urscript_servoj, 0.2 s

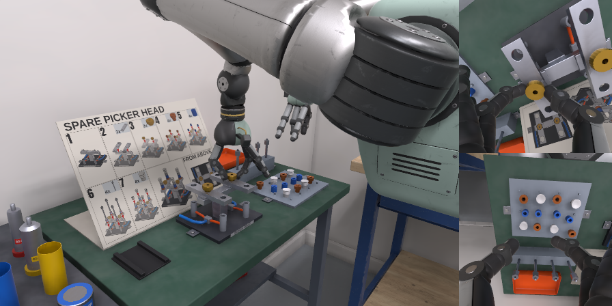R joints 132 50 -132 120 -71 18 55, 464 -294 177, 1 0 -100, -14 99 0, 42, tips 0 -32 145, 23 102 130, 0 29 146, -23 102 130. L joints 111 5 -115 96 -65 18 58, 495 -20 114, 0 0 -100, 53 85 0, 19, tips 0 19 144, 23 -88 140, 0 -18 145, -23 -89 140. Torso joints 761. Base. Camera -47 613 463, 62 -71 -33, -75 -66 2
servoj([2.3123, 0.8806, -2.3067, 2.0872, -1.2393, 0.3145, 0.9551]) # right
rq_move(169) # right
set_thumb([0.000, -0.032, 0.145]) # right
set_index([0.023, 0.102, 0.130]) # right
set_middle([0.000, 0.029, 0.146]) # right
set_ring([-0.023, 0.102, 0.130]) # right
servoj([1.9302, 0.0886, -2.0064, 1.6755, -1.1288, 0.3083, 1.0157]) # left
rq_move(216) # left
set_thumb([0.000, 0.019, 0.144]) # left
set_index([0.023, -0.088, 0.140]) # left
set_middle([0.000, -0.018, 0.145]) # left
set_ring([-0.023, -0.089, 0.140]) # left
set_torso([0.761])
set_base([0.000, 0.000, 0.0000])

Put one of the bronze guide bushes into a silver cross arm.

set_thumb([0.000, -0.031, 0.144]) # right
set_index([0.023, 0.103, 0.129]) # right
set_middle([0.000, 0.028, 0.147]) # right
set_ring([-0.023, 0.103, 0.129]) # right
servoj([1.9440, 0.0835, -2.0239, 1.6790, -1.1090, 0.3208, 0.8664]) # left
rq_move(245) # left
set_thumb([0.000, -0.008, 0.130]) # left
set_index([0.023, -0.084, 0.142]) # left
set_middle([0.000, 0.021, 0.121]) # left
set_ring([-0.023, -0.088, 0.140]) # left
set_base([0.000, 0.000, -0.0003])
